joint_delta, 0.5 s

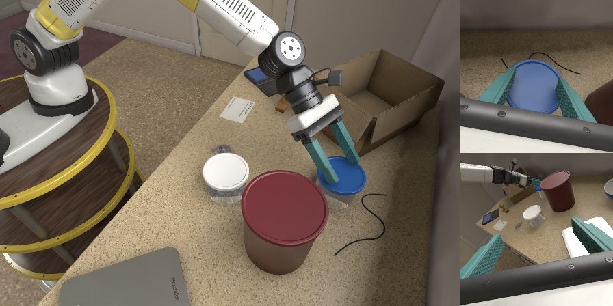R joints 30 3 -7 121 64 76 67, 505 -206 277, 49 78 -38, 77 -59 -23, 110. L joints 6 45 -14 77 66 26 96, 873 271 93, 73 -20 -66, -26 -97 0, 66. Camera 904 -178 576, -38 55 -74, 83 56 -2

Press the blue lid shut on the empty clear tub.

R501497499502499501499500 L512359519644521488442544
